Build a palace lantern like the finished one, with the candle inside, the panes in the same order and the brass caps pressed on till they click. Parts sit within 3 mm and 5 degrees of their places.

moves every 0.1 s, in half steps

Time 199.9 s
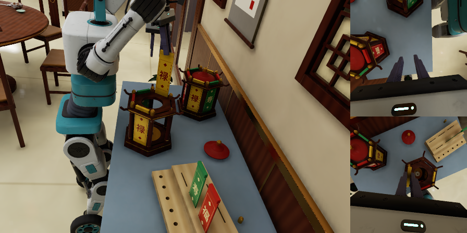C535 R504600511525596487456500410011e483539444 L490628570500600500400500491035e443551628

hold
R500502500
hold
R500500500
hold
R500516500
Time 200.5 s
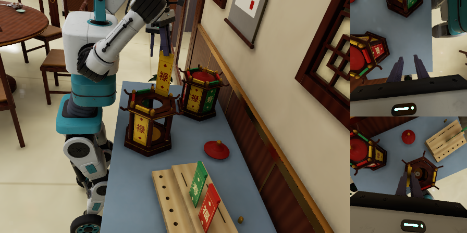C535 R504601511525596487456500410011e483539444 L490628570500600500400500491035e443551628

R499546498
R499574498e514512496
R499590498502498499500e518514499
R499596498e523518503
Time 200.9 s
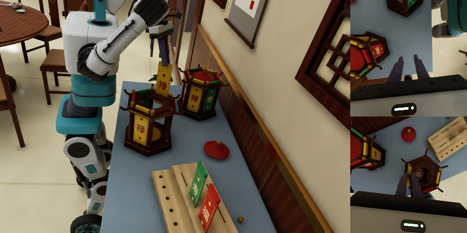C535 R504616510526596488456500410011e487541444 L490628570500600500400500491035e443551628

R498596497502500499500e526522508
R499594498e526520512
R499588498e526520517
R497572499e524518516
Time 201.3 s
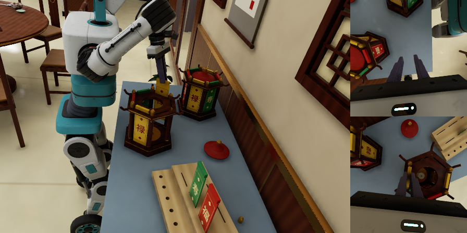C535 R504636510527596489456501410011e492546447 L490628570500600500400500491035e442551628

R498552501503500501500e517514513
R500530500
R500512500
hold
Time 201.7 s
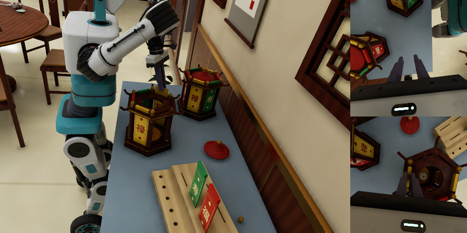C535 R504644510526596490456502410011e495548449 L490628570500600500400500491035e443551628

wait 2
R500500500
R499504498
R499508498
R500510500
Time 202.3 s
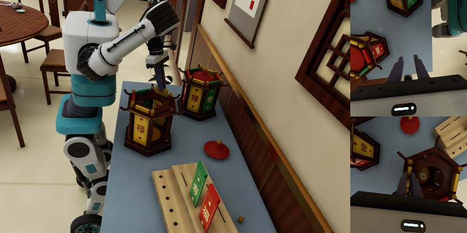C535 R504645510526596490456502410011e495548449 L490628570500600500400500491035e443551628

R500510500
R500510500
R500510500
R500510500
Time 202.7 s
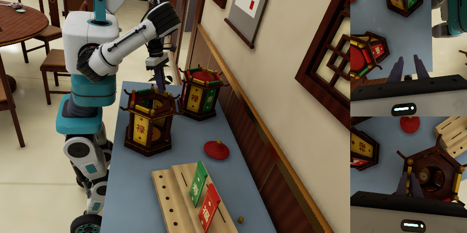C535 R504647510526596490456502410011e496549450 L490628570500600500400500491035e443551628

R500510500
R500510500
R500510500
R500508500
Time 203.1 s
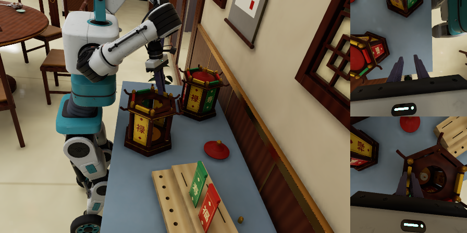C535 R504650510526596490456502410011e497550451 L490628570500600500400500491035e443551628

R500504500
hold
hold
R500500500
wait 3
R500500500500500500525
hold
hold
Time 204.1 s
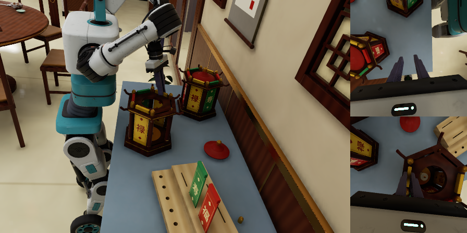C535 R504650510526596490456502410012e497550451 L490628570500600500400500491035e443551628

hold
hold
hold
R500488500
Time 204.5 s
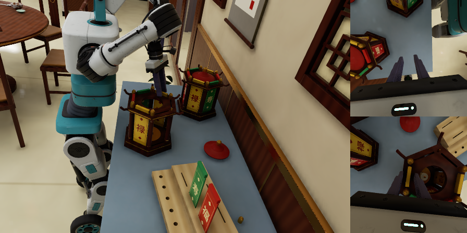C535 R504650510526596490456502410036e497550451 L490628570500600500400500491035e443551628

R500458500
R505438492
R517442474499502498500
R532462453499504498500
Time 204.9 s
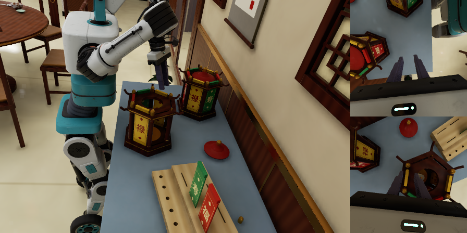C535 R506638506527596489456502410036e494548444 L490628570500600500400500491035e443551628

R549488431499506498500e487512431
R561508415498510497500e488522426
R567516406497512495500e490530425
R568518403495512496500e488534426
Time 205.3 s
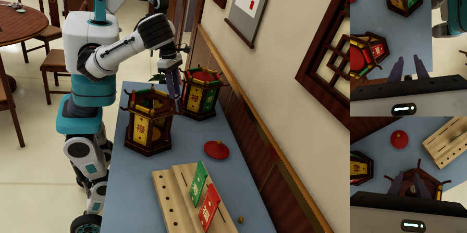C535 R520640487528595486449502414036e491553428 L490628570500600500400500491035e443551628

R567518402495512496500e485536432
R566518404494514494500e491550435
R564520408494514494500e497564437
R563528411494514494500e498572443
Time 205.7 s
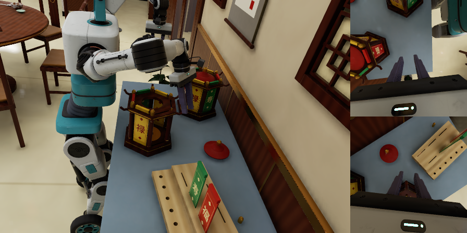C535 R534644467529594481441502419036e489564412 L490628570500600500400500491035e443551628

R561540412494514494500e499574452
R561550412494516494500e497564460
R561554412494516494500e494558466
R561554412494514494500e495550475
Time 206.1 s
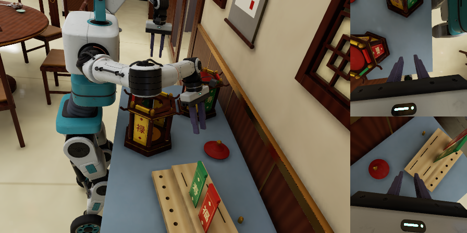C535 R547655448529592474432501426036e489578403 L490628570500600500400500491035e443551628

R561554415494514494500e496542481
R561552415495514496500e499542487
R563552414495514496500
R563552414494514494500
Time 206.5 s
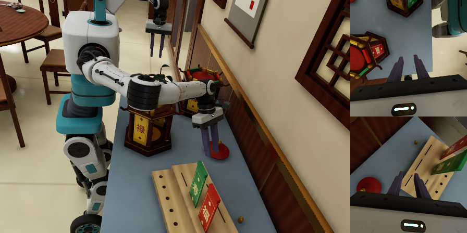C535 R561667429528590468425500434036e488587400 L490628570500600500400500491035e443551628

R561552415496514493500
R561554415497512495500
R563554414495512496500
R564552415495512496500
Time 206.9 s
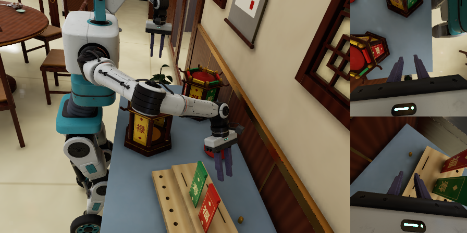C535 R574679409526589462418499442036e492592402 L490628570500600500400500491035e443551628

R562554416495510496500
R562554416497508495500
R561552419497508495500
R554548430498506497500
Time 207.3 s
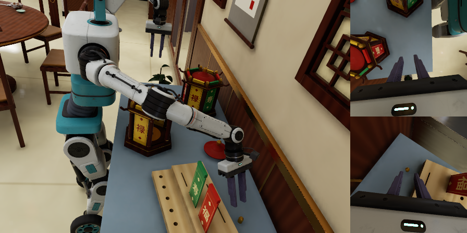C535 R586690391525587458415499448036e499601410 L490628570500600500400500491035e443551628

R541542455498504497500
R525534476
hold
R505504501
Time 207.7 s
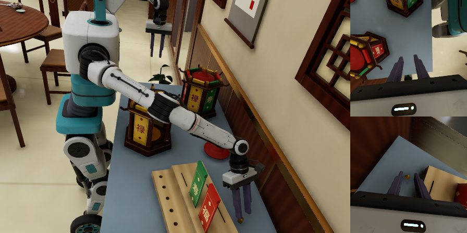C535 R590696386525587457414500449036e504608417 L490628570500600500400500491035e443551628

hold
hold
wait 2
R503500501
hold
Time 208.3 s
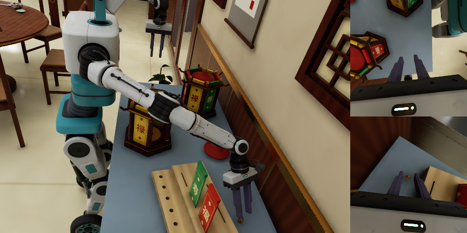C535 R591696386526586457414500449036e504608418 L490628570500600500400500491035e443551628

hold
hold
R498524501
R498546501
R499548498499500503500
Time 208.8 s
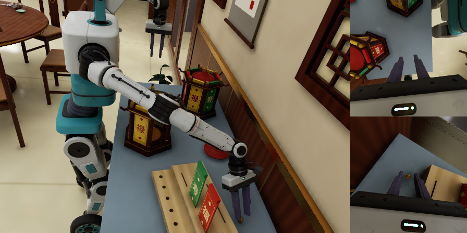C535 R591701386526587457414500449036e505612420 L490628570500600500400500491035e443551628

R501534497
R500518500
hold
hold
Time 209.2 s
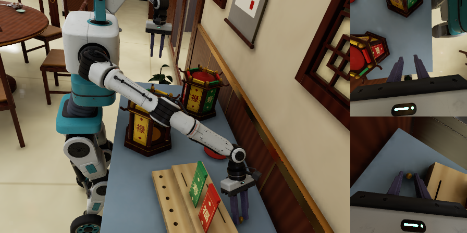C535 R591705386525587457414499449036e506616424 L490628570500600500400500491035e443551628

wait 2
R499500498
hold
R499498498
hold
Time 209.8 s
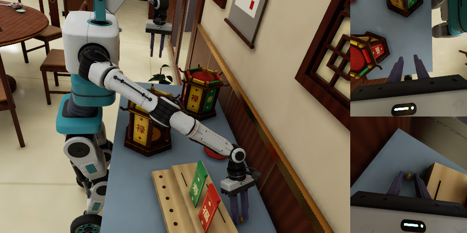C535 R591705385525587457414499449036e506616423 L490628570500600500400500491035e443551628

hold
hold
R500502500500500500464
hold
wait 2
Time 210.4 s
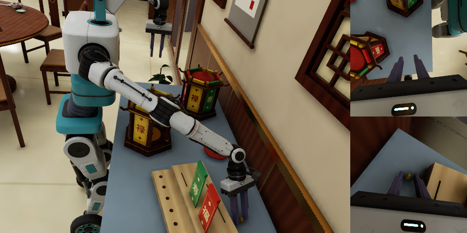C535 R591705385525587457414499449026e506616423 L490628570500600500400500491035e443551628

hold
hold
R498484504
R493456509
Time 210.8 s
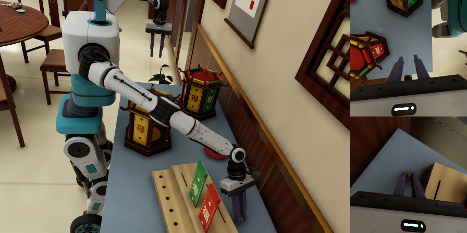C535 R590704386525587457414499449018e505615422 L490628570500600500400500491035e443551628

R485436521500498500500
R468430540500496500500
R453434558500494500500
R443440572501494502500
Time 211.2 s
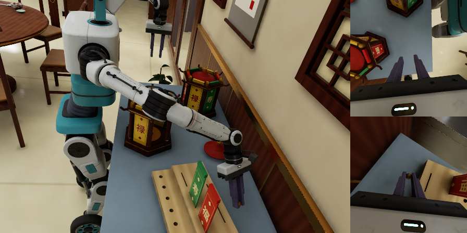C535 R585691392527586457415500447018e499601409 L490628570500600500400500491035e443551628

R438444579501492502500
R437446582501492502500
R438446579501490502500
R438446579499490503500
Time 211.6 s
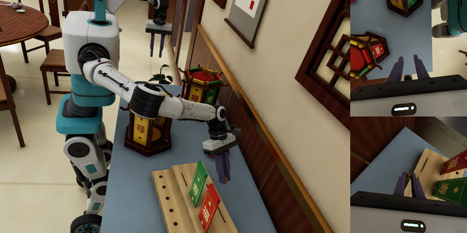C535 R570677411530586460420500441018e490594401 L490628570500600500400500491035e443551628

R437446582499490503500
R439446581501488502500
R439446581501488502500
R438446579499488503500
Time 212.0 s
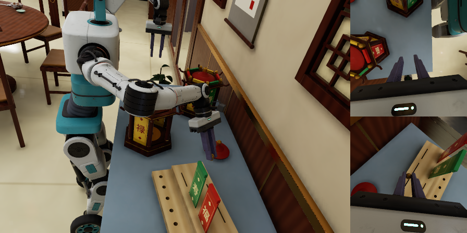C535 R557665429534587463425500434018e486590398 L490628570500600500400500491035e443551628

R437446582498488501500e507472512
R438448584501488502500
R437446582501488502500
R437446582501490502500
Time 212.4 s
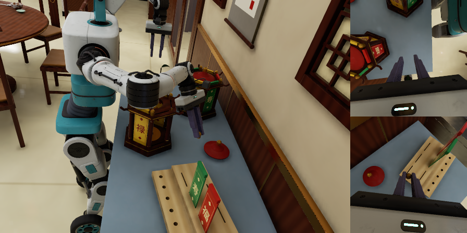C535 R545655444537586465431501428018e488585401 L490628570500600500400500491035e443551628

R437446582499490503500
R438448584499488503500e530452547
R436452585501490502500
R435456586501492502500
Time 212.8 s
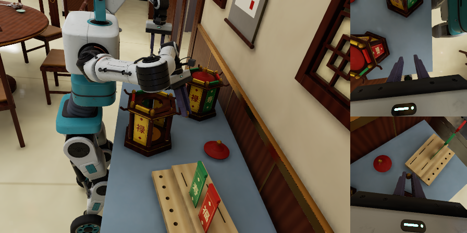C535 R529642463540586469437501422018e494575410 L490628570500600500400500491035e443551628

R438470579499492503500
R448486569499494503500
R463504550501496502500
R478522529e515494533
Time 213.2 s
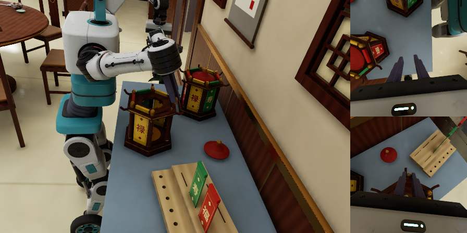C535 R518638477541586470441500419018e500568424 L490628570500600500400500491035e443551628

R488526514501498502500e509500518
R495514508
hold
hold
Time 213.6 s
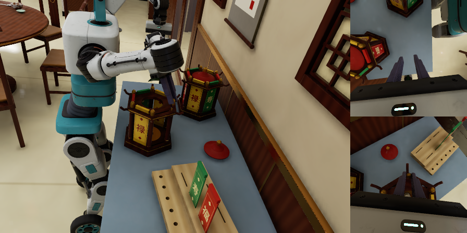C535 R516641479541586471442500419018e502568427 L490628570500600500400500491035e443551628

hold
R500512500501500502500
R500522500
R502524499
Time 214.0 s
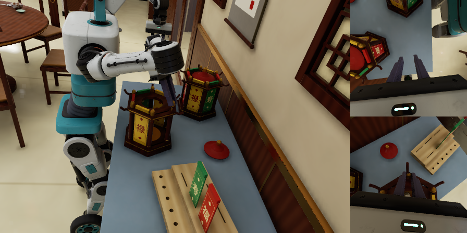C535 R516645479540587471441500419018e502570427 L490628570500600500400500491035e443551628

R500522500
R500522500
R502524499
R503526498
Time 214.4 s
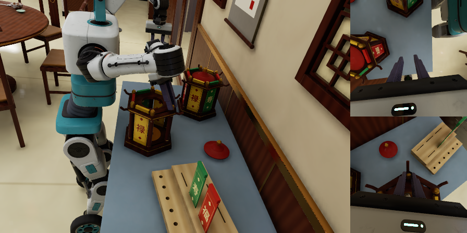C535 R517649479541587471441500419018e504572427 L490628570500600500400500491035e443551628

R503526498
R500528496
R500522496
R499510498
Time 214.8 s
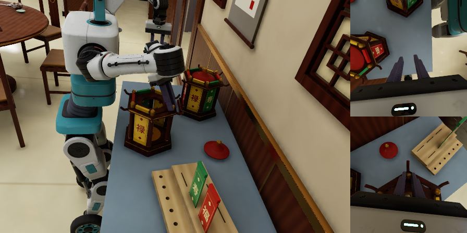C535 R517650479542586471442501419018e504573428 L490628570500600500400500491035e443551628

R497502499
R497500499
hold
hold
hold
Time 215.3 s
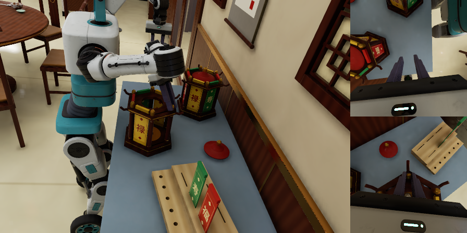C535 R517650479541587471442501419018e504573427 L490628570500600500400500491035e443551628

R499498498498500501517
hold
R500498500
hold
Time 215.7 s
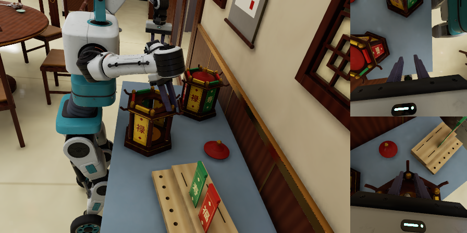C535 R516650479540587471442500419035e504573427 L490628570500600500400500491035e443551628

R500494500
R500466500
R502438499502500499500e477468486
R505432485503502501500e470470469
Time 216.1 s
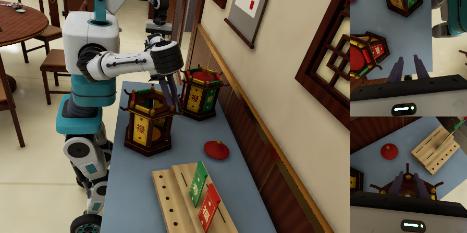C535 R517641479541587472442501419035e502569426 L490628570500600500400500491035e443551628

R510442466502506503500
R520470437503510505500
R526496415507514508500
R529510401509520511500
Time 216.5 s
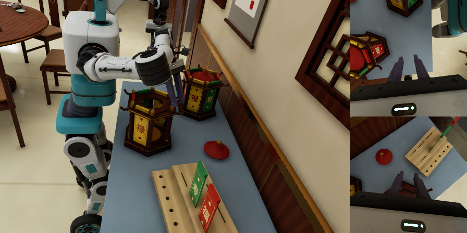C535 R521635464533590472435501424035e493572410 L490628570500600500400500491035e443551628

R529514396513524513500
R530514398513526513500
R529514401513526513500
R529514401515528514500
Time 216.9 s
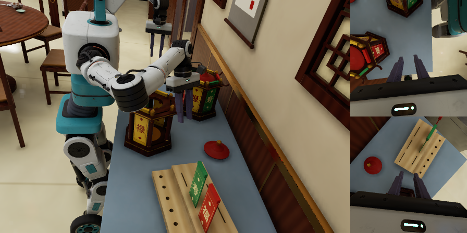C535 R528639442518596478421500438035e480585394 L490628570500600500400500491035e443551628

R529514401517528513500
R530512403518528510500
R530512403517528509500
R532512402516526507500
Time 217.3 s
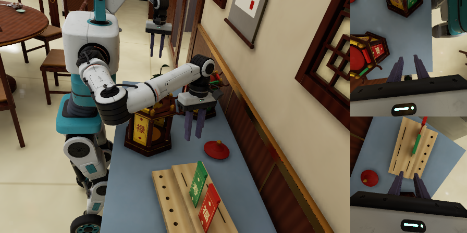C535 R535642420505599489410500457035e471592388 L490628570500600500400500491035e443551628

R535510402516524507500
R534510405513520506500
R532512413509516504500e502494503
R525520436505512501500
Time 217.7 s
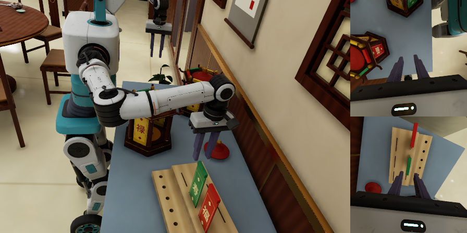C535 R541645400500600500405499470035e469593387 L490629570500600500400500491035e443551628

R518522464502506499500
R508518486499502498500
hold
hold
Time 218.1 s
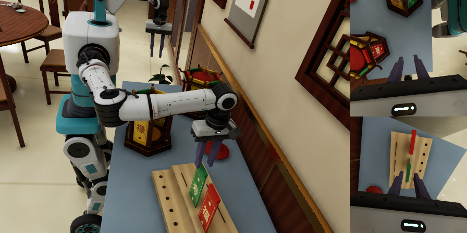C535 R543648397500600500404500472035e469594387 L490628570500600500400500491035e442551628

hold
hold
hold
R503516501500498500497
R504532500
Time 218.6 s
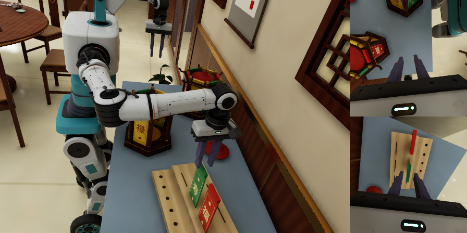C535 R543649397500600500404500471035e469594387 L490628570500600500400500491035e443551628

R502534499
R500524500
R500514500
hold
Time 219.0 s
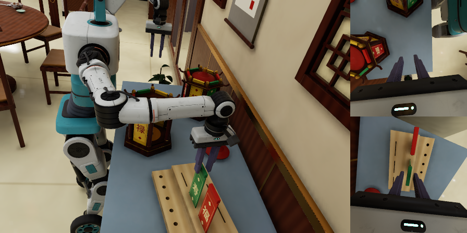C535 R543654397500600500404500471032e469595387 L490628570500600500400500491035e443551628

R500500500
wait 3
R500500500500500500469
hold
hold
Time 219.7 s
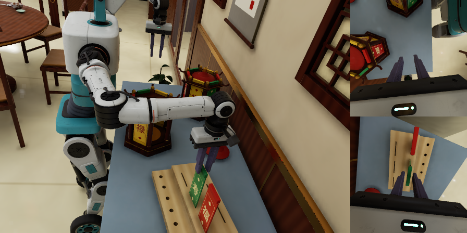C535 R543654397500600500404500471015e469595387 L490628570500600500400500491035e443551628

hold
hold
hold
R500484500
R500456500
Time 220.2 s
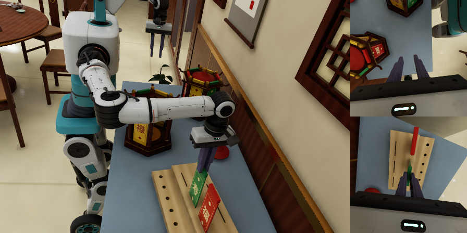C535 R543653397500600500404500471011e469595387 L490628570500600500400500491035e442551628

R501428502
R501410502
R501408506
R501416513500502500500
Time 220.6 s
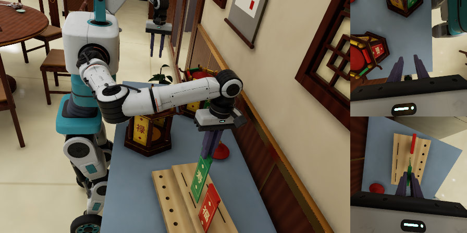C535 R543635398500600500404500471011e472590389 L490628570500600500400500491035e443551628

R505426536500510500500
R512440567500520500500e529464522
R512448591498528501500e533460527
R509450597500532500500e532460530
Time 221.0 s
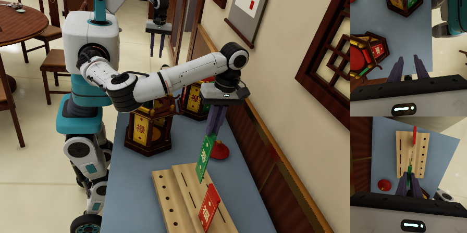C535 R545621411500600499401500484011e478583394 L490628570500600500400500491035e443551628

R502452597502536499500
R494452595502540499500e522462529
R487452592501542502500e515446533
R480452591501544502500e505440532
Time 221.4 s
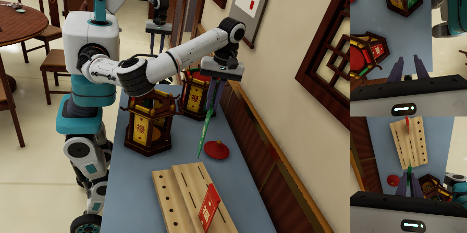C535 R544611432500600499401500513011e483573401 L490628570500600500400500491035e443551628

R471452587502544499500e496442528
R462454581502544499500e495450526
R455452576500544500500e494458525
R446452574501544502500e493462523
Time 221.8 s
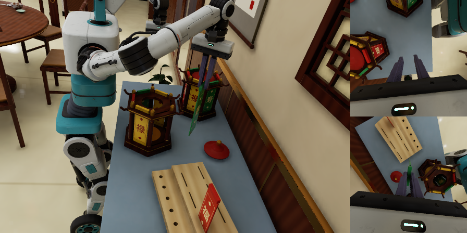C535 R536600450500600499411501545011e482562407 L490628570500600500400500491035e443551628

R439456569501544502500e488464519
R433462563500542500500
R426468559500538500500
R419474555503536501500
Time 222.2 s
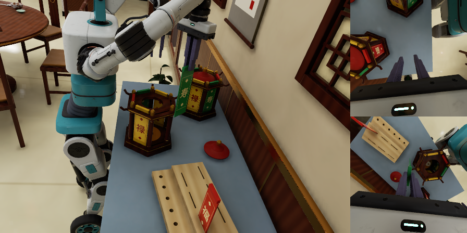C535 R521592464500600499429501570011e479554410 L490628570500600500400500491035e443551628

R421492547503532501500
R434516537501524502500
R453534526501514502500
R476542514501506502500
